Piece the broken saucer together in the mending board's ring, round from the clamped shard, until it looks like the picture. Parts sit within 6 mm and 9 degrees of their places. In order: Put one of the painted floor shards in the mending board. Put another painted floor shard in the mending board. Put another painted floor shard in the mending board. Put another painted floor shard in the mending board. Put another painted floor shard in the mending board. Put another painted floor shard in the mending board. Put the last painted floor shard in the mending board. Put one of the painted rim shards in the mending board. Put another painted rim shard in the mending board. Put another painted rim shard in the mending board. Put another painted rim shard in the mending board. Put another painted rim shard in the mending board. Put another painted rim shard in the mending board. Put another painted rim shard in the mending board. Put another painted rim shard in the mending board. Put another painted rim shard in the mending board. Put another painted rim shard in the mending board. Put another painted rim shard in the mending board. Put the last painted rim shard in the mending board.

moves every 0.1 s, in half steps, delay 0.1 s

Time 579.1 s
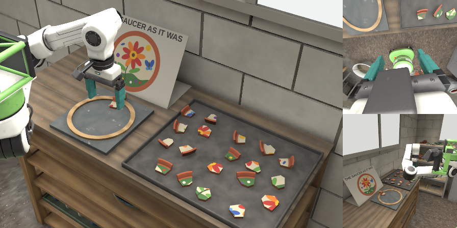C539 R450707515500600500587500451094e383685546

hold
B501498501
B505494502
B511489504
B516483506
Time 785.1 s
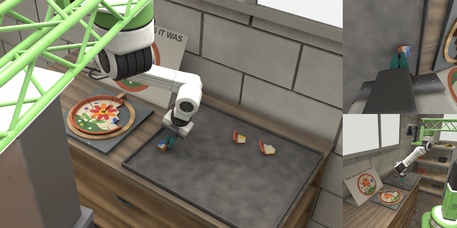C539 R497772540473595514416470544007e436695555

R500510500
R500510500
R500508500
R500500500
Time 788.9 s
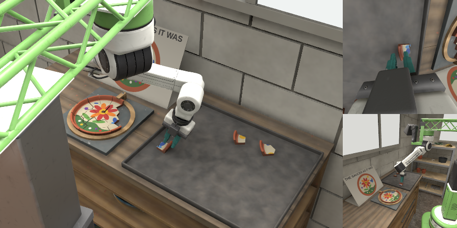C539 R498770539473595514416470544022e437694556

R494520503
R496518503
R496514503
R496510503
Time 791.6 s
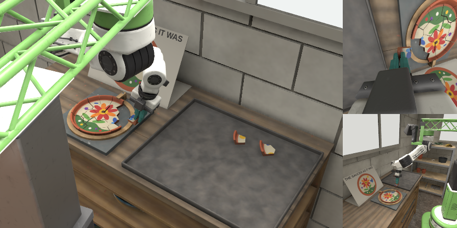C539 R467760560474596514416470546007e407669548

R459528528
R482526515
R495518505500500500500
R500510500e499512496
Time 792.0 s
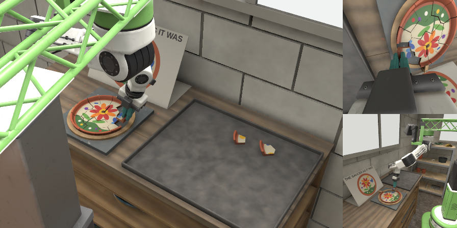C539 R458765567474596515417470547007e403666544

hold
hold
hold
hold
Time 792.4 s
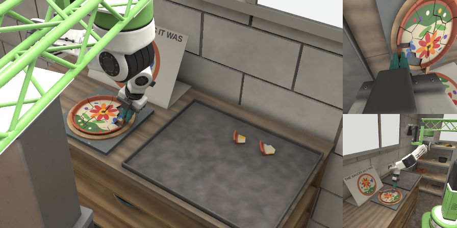C539 R457766567474596515417470547007e403668544

R498502500497500494500
R496506501494500489500
R494508501492500487500
R496508501492500487500
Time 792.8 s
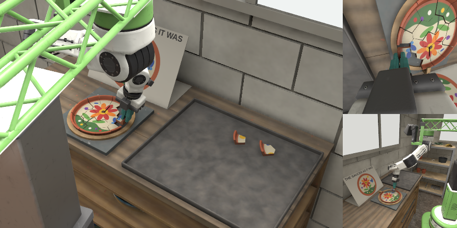C539 R457767567479597512415476547007e401667542

R496508503494498487500
R496508501
R498510500
R498510498
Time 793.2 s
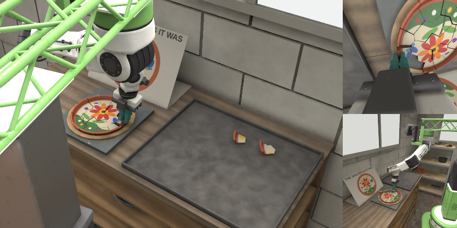C539 R456769568486599508414484548007e398667538

R494508499
R494506499503500504500
R500508498506500511500
R504508497506502515500
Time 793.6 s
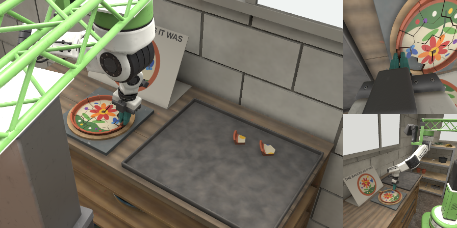C539 R455771567484598509414481547007e398668538

R504506497508502517500
R500504498508500513500
R500504500
hold
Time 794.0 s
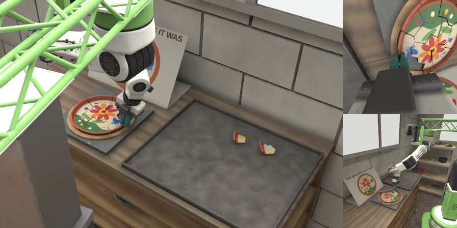C539 R455773567474595515417470547007e403671543

R500502500
hold
hold
R500500500500500500500
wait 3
R500500500500500500510
R500500500500500500507
hold
hold
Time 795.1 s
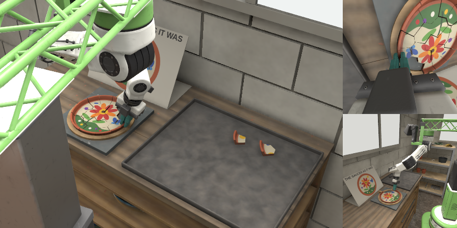C539 R455773567473595515417469546007e403671543

hold
hold
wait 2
R504492497
R508480497498500498508
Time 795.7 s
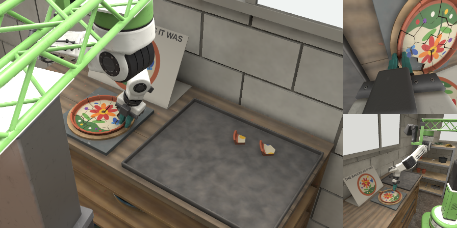C539 R455773567473595515417470546014e403671543

R519462493
R533448487500498498500
R558454484497494494500
R584468480494490489500
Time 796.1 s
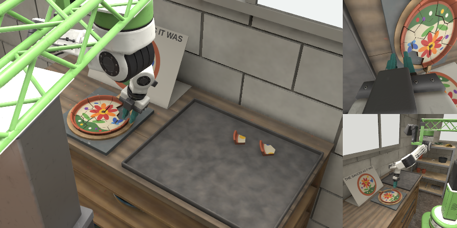C539 R461764565475596514416472546022e404668545

R606482477492488487500
R616488474492486485500e557552531
R619492473494486483500e562558526
R621494473494484483500e566556525
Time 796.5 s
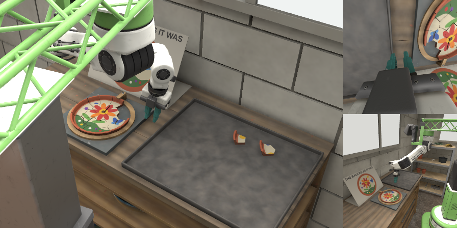C539 R481761561483598507410481540022e413675551

R622494475494484483500e572554524
R622496475494486483500e573554518
R621498473496486482500
R621500473496486482500
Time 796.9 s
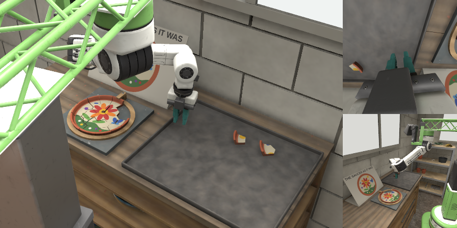C539 R510759555496600500404496528022e428687556

R621502473497486480500
R622502475497486480500
R622504475498484482500
R622508475498484482500
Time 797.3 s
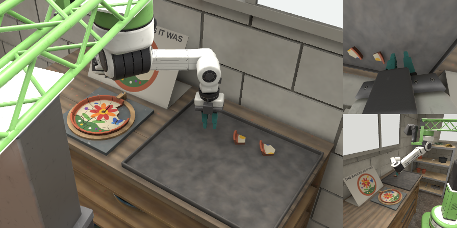C539 R537760549510600498402510518022e446697558

R621510473499486480500
R620510475499486480500
R610512479500486482500
R598516480500488484500
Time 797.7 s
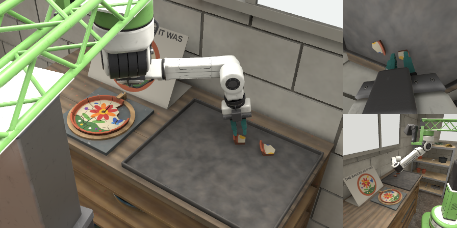C539 R563762543523597498403523506022e465704556

R573526486502492488500
R550534493503496492500
R526530498501498496500
R510520501
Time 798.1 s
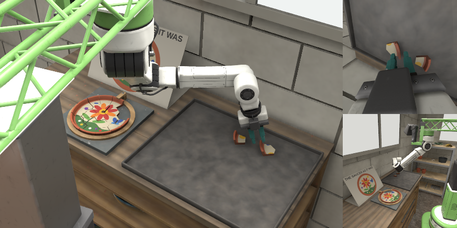C539 R577768540530596499404530501022e476709552

R502510502
hold
hold
hold
R502510500
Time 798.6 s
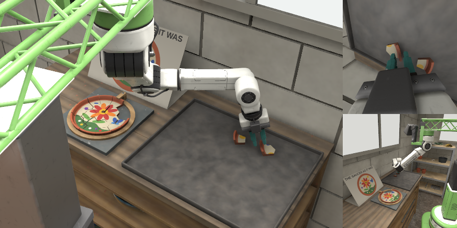C539 R577770540530595499405530501022e478710551

R506520499500502500500
R508522499
R506516499
R504512499
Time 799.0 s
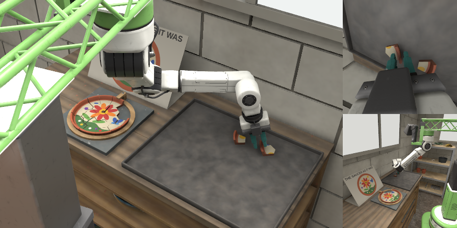C539 R579773540530595499405530502022e479711550

R504510499
R502506500
hold
hold
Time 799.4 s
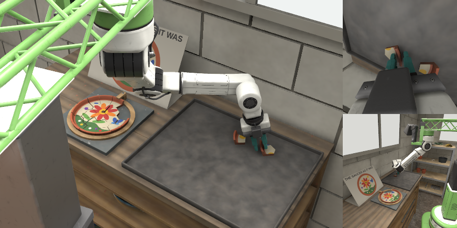C539 R579776540530595499405530502022e480711550

R500500498500500500478
hold
hold
hold
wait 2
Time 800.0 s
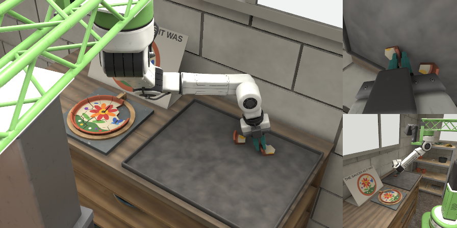C539 R579776540530595499405530502009e479711549

hold
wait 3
R498490500
R498476500
R496452503500496500500
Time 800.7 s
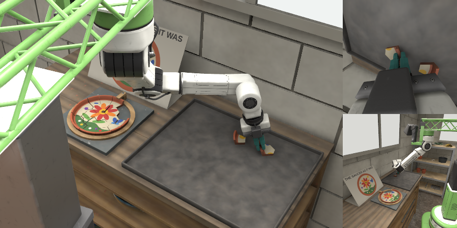C539 R579775540530595499405530502008e479711550

R487432506500488500500
R461432513500470500500
R436446521500452500500
R413468528500434500500
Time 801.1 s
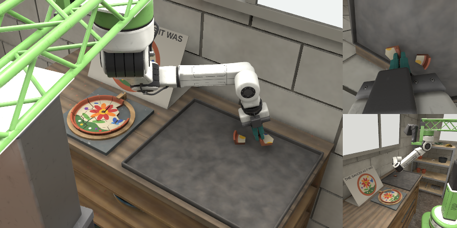C539 R575763542530595502405530492008e475709552

R400482534500422500500
R394490535500418502500
R392492537500416502500
R392496537500416502500
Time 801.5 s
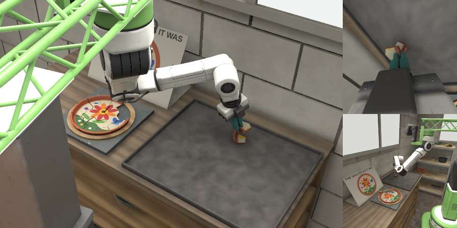C539 R555758549525595518423531444008e458715545

R390496535498416502500
R390498535498416502500
R392498537500416502500
R392500537500416502500
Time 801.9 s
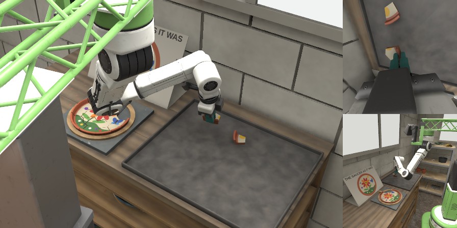C539 R531757557510595528470530409008e444720534

R390502535500416502500
R392502535500416502500
R392502537500416502500e485520448
R390506537498416500500e484512460
